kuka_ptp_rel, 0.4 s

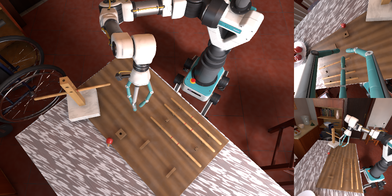R joints 104 51 -63 102 -98 97 31, 639 -176 217, 41 11 -91, -86 -28 -42, 25, tips 0 -19 199, 16 9 199, -16 10 199. Torso joints 186. Base. Camera 875 24 1083, -31 -19 -93, -53 85 0

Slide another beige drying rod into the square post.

PTP_REL {A1 -0.03, A2 -11.75, A3 -4.25, A4 3.33, A5 -8.28, A6 1.96, A7 20.61}
GRIP(25.4)
